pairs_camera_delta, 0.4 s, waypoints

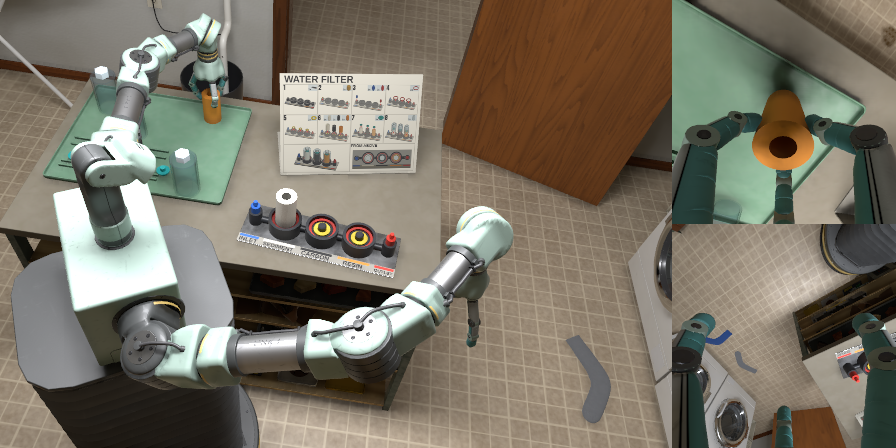R 228 164 1185, -9 62 78, -39 -74 55, 142, tips 0 -82 147, 71 41 147, -71 41 147. L -389 -396 1856, -9 62 78, 63 -57 53, 48, tips 0 31 146, 29 -16 146, -27 -16 146. Base. Camera 1321, 9 -62 -78

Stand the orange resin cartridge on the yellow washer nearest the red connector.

R: position x=+0 y=+0 z=+0 | L: position x=+4 y=-7 z=-15 grip=-15 thumb thumb_x=+0 thumb_y=-16 thumb_z=-5 index index_x=-22 index_y=+11 index_z=-9 middle middle_x=+20 middle_y=+12 middle_z=-8 | base forward=+0 left=+0 turn_left=+0.0
